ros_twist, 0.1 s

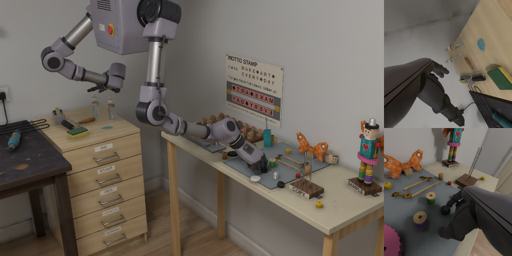R 348 -388 831, 37 22 -90, 37 -93 -7, 26, tips 15 18 125, 23 74 126, 5 44 74, -11 40 66, -27 38 59. L 23 484 1012, -69 59 -42, -71 -66 24, 96, tips 15 12 123, 26 -105 124, 5 -106 125, -16 -106 122, -40 -102 103. Base. Camera -752 -1592 1643, 51 78 -37, 83 -56 -3

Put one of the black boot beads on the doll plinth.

right_twist: {linear: {x: 0.016, y: -0.021, z: 0.046}, angular: {x: 0.00, y: 0.00, z: 0.00}}
right_gripper: {position: 0.029}
right_thumb: {thumb_x: 0.000, thumb_y: 0.000, thumb_z: 0.000}
right_index: {index_x: 0.000, index_y: 0.000, index_z: 0.000}
right_middle: {middle_x: 0.000, middle_y: 0.000, middle_z: 0.000}
right_ring: {ring_x: 0.000, ring_y: 0.000, ring_z: 0.000}
right_little: {little_x: 0.000, little_y: 0.000, little_z: 0.000}
left_twist: {linear: {x: 0.000, y: 0.000, z: 0.000}, angular: {x: 0.00, y: 0.00, z: 0.00}}
left_gripper: {position: 0.096}
left_thumb: {thumb_x: 0.000, thumb_y: 0.000, thumb_z: 0.000}
left_index: {index_x: 0.000, index_y: 0.000, index_z: 0.000}
left_middle: {middle_x: 0.000, middle_y: 0.000, middle_z: 0.000}
left_ring: {ring_x: 0.000, ring_y: 0.000, ring_z: 0.000}
left_little: {little_x: 0.000, little_y: 0.000, little_z: 0.000}
cmd_vel: {linear: {x: 0.000, y: 0.000}, angular: {z: 0.00}}
